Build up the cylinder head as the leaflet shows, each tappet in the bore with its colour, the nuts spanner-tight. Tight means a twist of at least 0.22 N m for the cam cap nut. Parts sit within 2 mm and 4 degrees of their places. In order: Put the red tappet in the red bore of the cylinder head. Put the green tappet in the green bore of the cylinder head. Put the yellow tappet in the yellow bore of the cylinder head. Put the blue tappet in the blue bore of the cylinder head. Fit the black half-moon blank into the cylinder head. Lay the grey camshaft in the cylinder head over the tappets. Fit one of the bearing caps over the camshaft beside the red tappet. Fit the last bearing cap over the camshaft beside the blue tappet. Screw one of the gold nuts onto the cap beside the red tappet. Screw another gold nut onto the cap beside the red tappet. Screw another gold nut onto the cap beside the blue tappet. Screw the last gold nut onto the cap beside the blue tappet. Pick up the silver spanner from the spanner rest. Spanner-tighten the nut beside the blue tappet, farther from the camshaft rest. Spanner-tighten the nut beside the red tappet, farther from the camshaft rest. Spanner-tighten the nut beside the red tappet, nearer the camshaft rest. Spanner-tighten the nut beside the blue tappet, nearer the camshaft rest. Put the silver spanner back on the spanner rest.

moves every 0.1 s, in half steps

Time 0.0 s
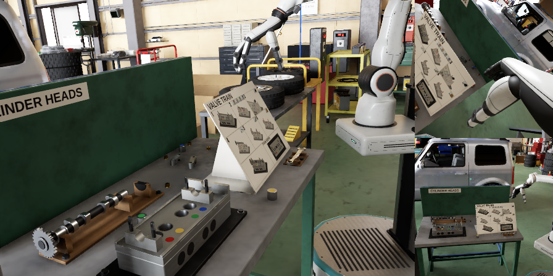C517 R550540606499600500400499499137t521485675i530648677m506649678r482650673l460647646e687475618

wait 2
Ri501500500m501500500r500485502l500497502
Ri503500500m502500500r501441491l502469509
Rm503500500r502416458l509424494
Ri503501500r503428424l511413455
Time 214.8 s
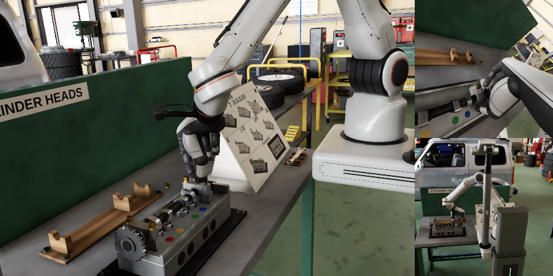C517 R488587456499600500471500596010t524545654i525589656m509562605r486557593l470556585e572459467

R476460523
R459466540499500498500
R448478563499500496500
R449496585501498496500
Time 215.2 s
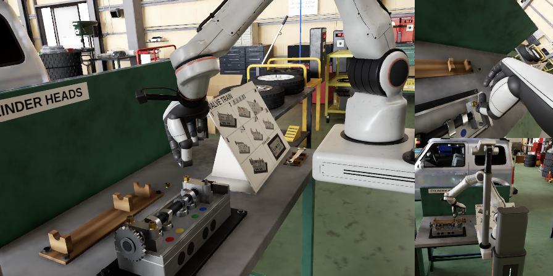C517 R478581467501600499471501596011t524544654i525589656m509562605r486557593l470556585e571458471

R460520599501498496500
R472538601501498497500
R482554600
R487566596501498502500
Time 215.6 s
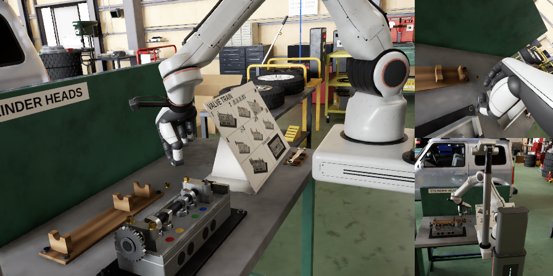C517 R472590488504600500469502595011t524544654i525589656m509562605r486557594l470556585e564460477

R485574592
R484574586
R479570579502500506500
R476566570501498508500
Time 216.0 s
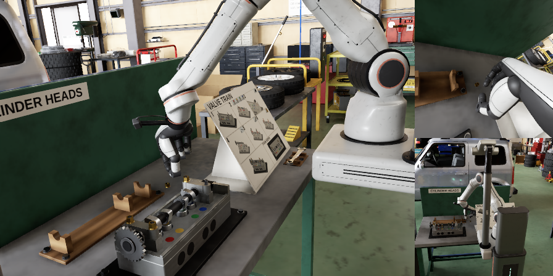C517 R467604505504600499469502595011t524544654i525589656m509562605r486557594l470556585e554467484

R478554552
R482538534500500506500
R491518516
hold
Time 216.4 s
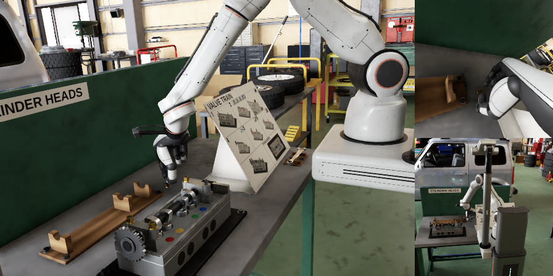C517 R463613513500600499468501595011t524544654i525589656m509562605r486557594l470556585e548472488

hold
hold
hold
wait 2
R504498499
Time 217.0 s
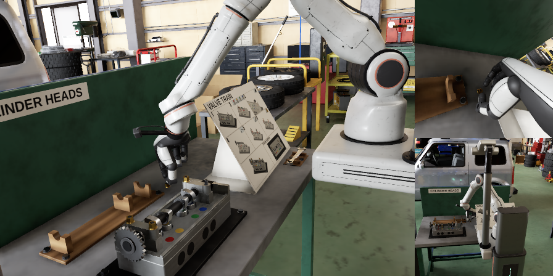C517 R463613513500600499468501595011t524544654i525589656m509562605r486557594l470556585e548472487

hold
hold
hold
R501508504
R500516506
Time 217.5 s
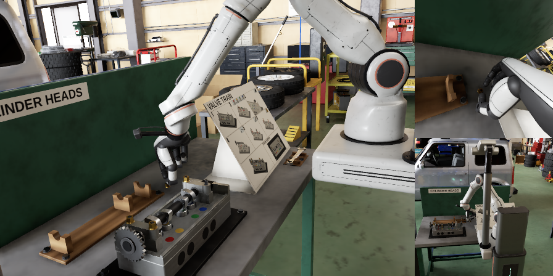C517 R463614513500600499468501595011t524544654i525589656m509562605r486557594l470556585e548473487

R500518506500502500500
R501514504
R503514501
R502512499
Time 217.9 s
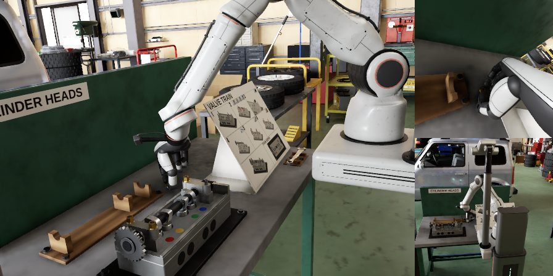C517 R463619514500600499469501595011t524544654i525589656m509562605r486557594l470556585e545475487

hold
R503502501i499501501
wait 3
Rt500505500i500497501
hold
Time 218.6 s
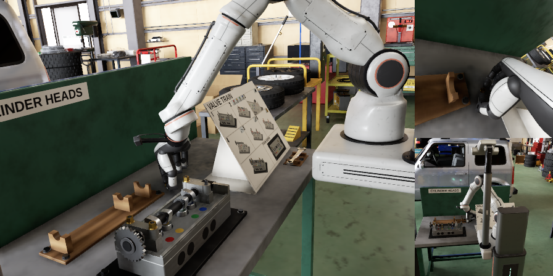C517 R463619514500600500469500595010t524544654i525588656m509562605r486557594l470556585e545476487

Rt500505500i500496501
Rt500503500i500496501
Rt500502500i500496501
Rt500502500i500496501
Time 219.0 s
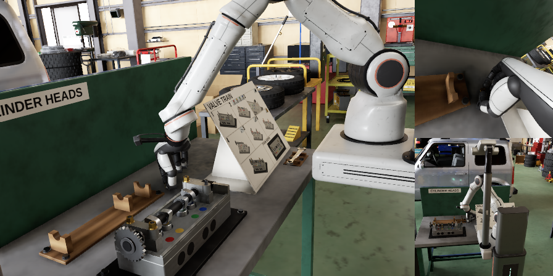C517 R463619514500600499469500595002t524549654i525584656m509561605r486557594l470556585e545476487

R504502499t500503500i500496501
Rt500504500i500499500
Rt500501499
Rt501502498i501498498m500500496r500500496l501500496
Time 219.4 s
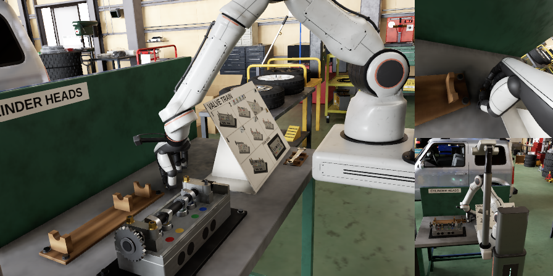C517 R463619514500600499469500595000t524551655i526582656m509561605r486557594l470556585e545476487

hold
Rt501503499i501496499m500500495r500500496l501501496
Ri500497500m500500495r500500496l501501496
Rr500500496
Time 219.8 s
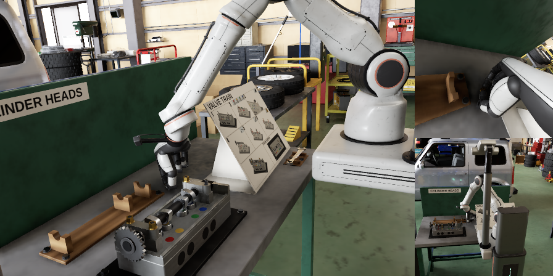C517 R463619514500600499469501595000t525551654i526581655m509562600r486557589l470556580e545476487

Rm500500496r499501496l500501497
R503496501m500500496r499501496l500501497
R504488501
R504476494t500503499i500497499m500501497r500501497l500501497
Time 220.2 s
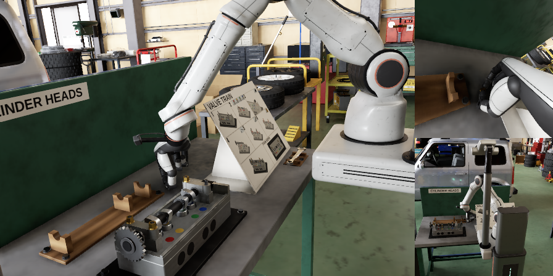C517 R463618514500600499469501595000t525551654i526581656m509562594r486558584l470558576e545475487

R507462483502500499500
R512444466501500497500
R518428449501498496500m500501499r500502499
R526418436502498495500
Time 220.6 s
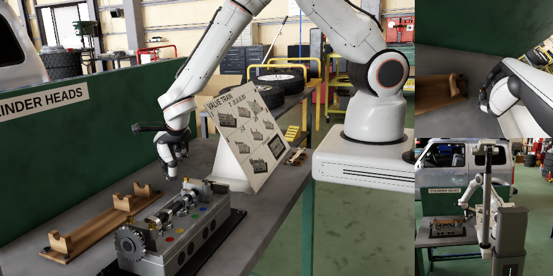C517 R464609509501600500469500595000t524551654i526581656m509563593r486559582l469558574e552469484

R533418425
R539422417
R544430413
R549438409498498501500
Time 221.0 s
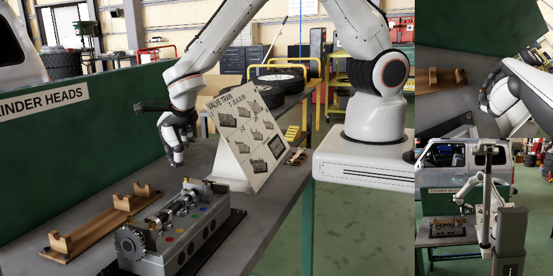C517 R473590489502600502468499595000t524551654i526581656m509563592r486560581l469558574e564460478

R554448407
R557458404498498501500
R561472400497498503500
R563488402
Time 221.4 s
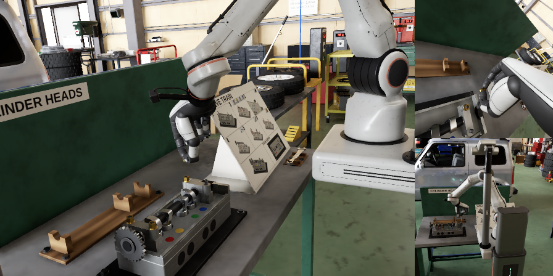C517 R483581471499600501467499594000t524551654i526581656m509563592r486560581l469558574e576455473

R561502407496498501500
R548514424
R532522446498498494500
R517520471
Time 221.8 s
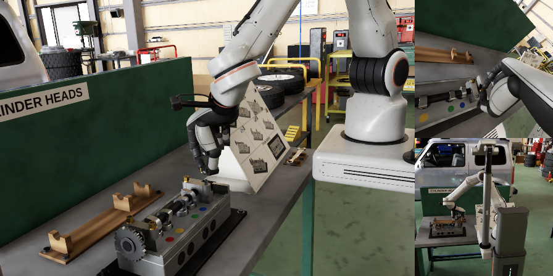C517 R494583452498600501466498594000t524551654i526581656m509563592r486560581l469558574e578455468

R509512488
hold
R501498502497500499500
hold
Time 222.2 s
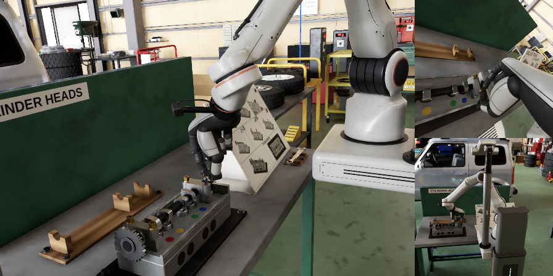C517 R496585450500600500466500594000t524551654i526581656m509563592r486560581l469558574e578456467

hold
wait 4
R501500502
hold
hold
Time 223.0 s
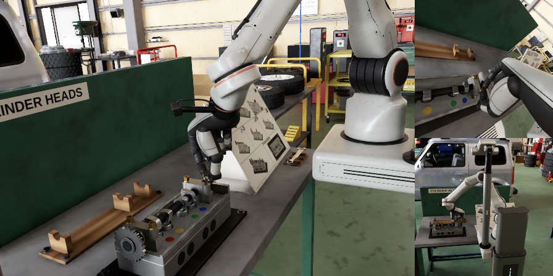C517 R496585450500600500466501594000t524551654i526581656m509563592r486560581l469558574e578456467

R501498502
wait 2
R503506503500498500500
R503514503500496500500
R503518503
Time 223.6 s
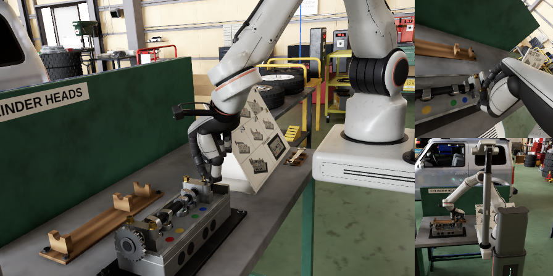C517 R496587450500600500464501593000t524551654i526581656m509563592r486560581l469558574e577456466

R501516502501498502500i501496498
hold
R501502502
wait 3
R501498502t500502500i500498500
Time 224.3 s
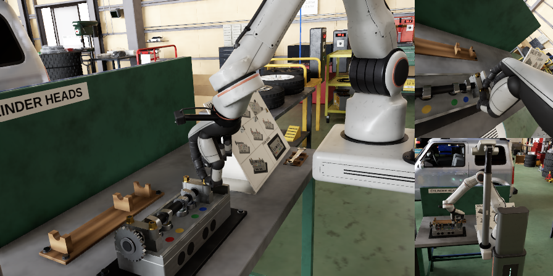C517 R496589450500600500463500593000t524550654i526581656m509563592r486560581l469558574e576457466

R501496502t501500500i500499500
R500494500t500499500i500501500
R499494498t500498499i500502499
R503496490t500498499i500503499
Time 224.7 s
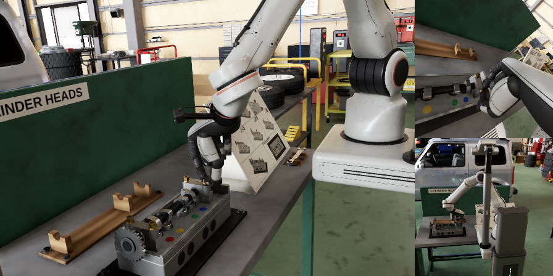C517 R495588450500600500463500593003t524549655i526582656m509563592r486560581l469558574e577457466

R511498483t500497500i500503500
R524500490t500497500i500503500
R531500504i500500499
R517500530500500500500
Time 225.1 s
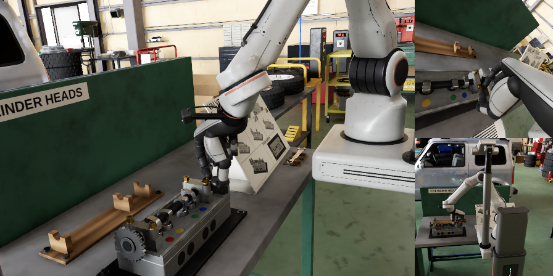C517 R500588449500600500463500593009t524545654i526587656m509563592r486560581l469558574e578456466

R489498548i500498498
R473500533i499500500m500499506r500499503l500499502
R468500500m500499508l501496504
R466498487i500501501m500499508r500496505l501498508
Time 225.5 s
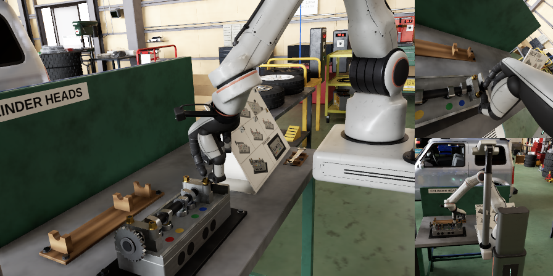C517 R496588454500600500463500593010t518544654i525587656m509562597r486559584l469557576e577456468

R462498483t507502501m500499504r500497505l501499506
R479500463t511504501m500500503r500498504
R508504449t511508499
R529502469t502502499m500500502r500500502l500500501
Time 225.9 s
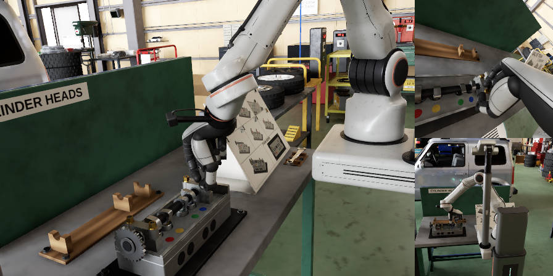C517 R493588445500600501463499593007t527546655i525588656m509562602r486556589l470556582e574458464

R535498503t499500500m500500502r500500503l500500502
R539498516t497499500i499500500m500500502
R548500523r500501502
R532500542i499495499r500501502
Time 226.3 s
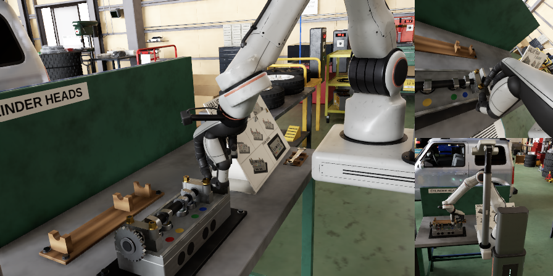C517 R500588449500600500463500593009t524546655i525589657m509562604r486557592l469556584e578456465

R491496552
R471500533i500499500m499500501
R468500499l501500501
R466498487
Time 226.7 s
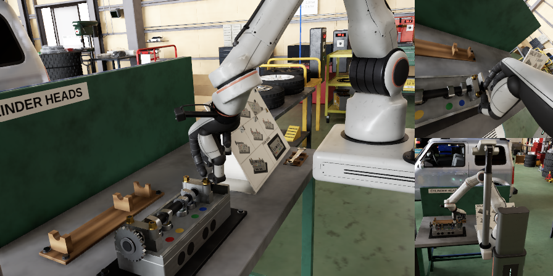C517 R495588453500600500463500593010t517544654i525588657m509562604r486557593l470556584e577456468

R462498483t507501500m500500501
R479500463t511503500
R508504449t511507499
R530500470t502502500
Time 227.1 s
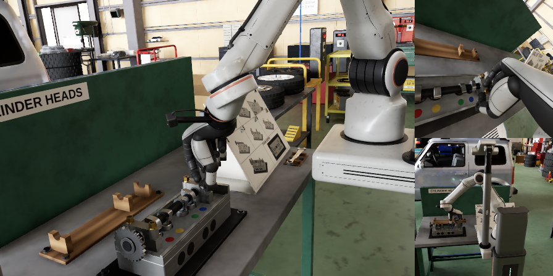C517 R493589445500600501463499593008t527546655i525588657m509561605r486557593l470556584e574458463

R535496503t499500500r499500501
R540498518
R548500523
R528500539t499500500
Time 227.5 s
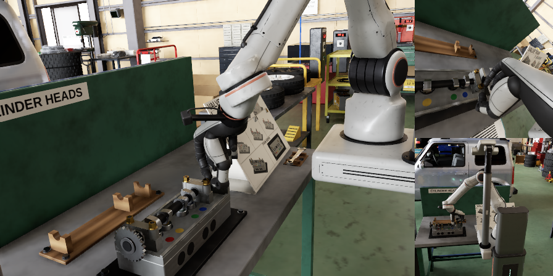C517 R499589448500600500463500593009t525545655i525590657m509562605r486557594l470556585e578456465

R488496551i500497499
R472500535
R469500502i500499500
R466498487
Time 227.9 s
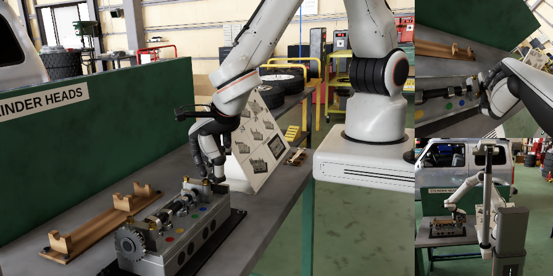C517 R495588454500600500463500593010t517544654i525588657m509561605r486557594l470556585e577456468

R462498483t506501500
R478500461501500502500t511503501
R504502446t513507499
R529502469t503503500
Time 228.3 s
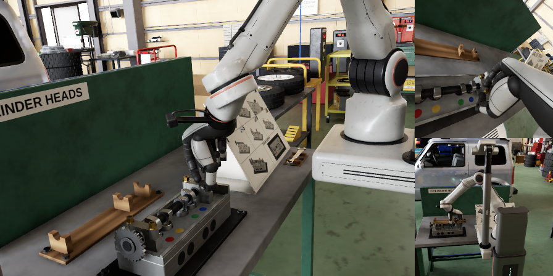C517 R492589446500600501463499593008t526546655i525588657m509561605r486557594l470556585e574458463

R535498503t499500500
R540498518
R548500523i499499499
R528500539i499495498
